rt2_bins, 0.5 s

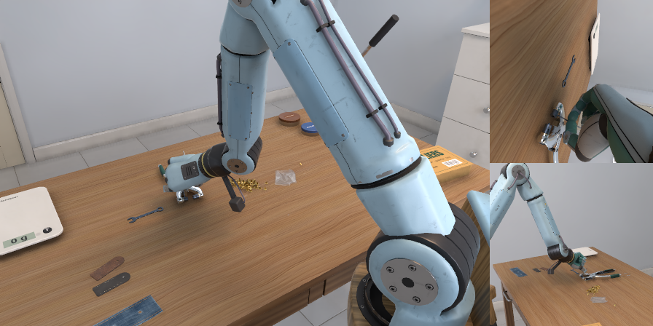R 724 -386 32, 37 -66 -65, 85 52 -4, 0, tips 18 40 106, 19 52 108, 6 45 64, -10 42 58, -22 41 52. Camera 395 399 581, 18 -85 -50, -98 -21 0

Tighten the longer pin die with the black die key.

0 130 124 137 128 128 128 255 128 128 128 128 128 128 128 128 128 128 128 128 128 128 128
